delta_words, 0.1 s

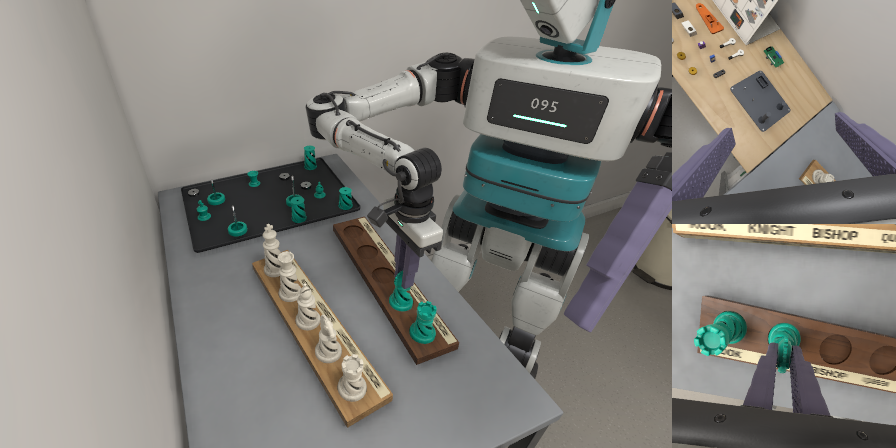R 133 609 591, 0 100 -1, -43 1 90, 16. L 257 284 200, -42 82 -39, -91 -40 14, 128. Camera 1506, -1 62 79, 100 1 0

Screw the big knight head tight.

R left 1 down 11 cw 14 close 16 L left 1 down 1 near 2 tipaway 0
